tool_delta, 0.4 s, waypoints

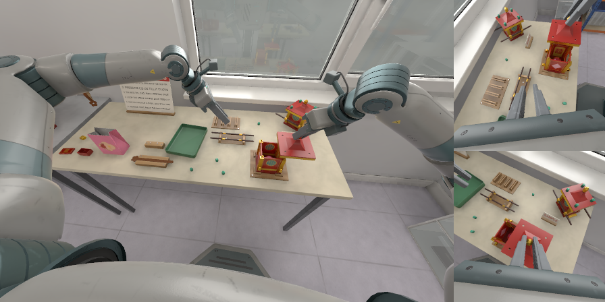R 257 377 385, -12 89 44, 97 1 25, 16. L -8 383 488, 52 84 14, 27 0 -96, 20. Base. Camera 565, 0 77 64, 100 0 0

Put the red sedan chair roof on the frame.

R520432512499500500484 L499499500 B500500500
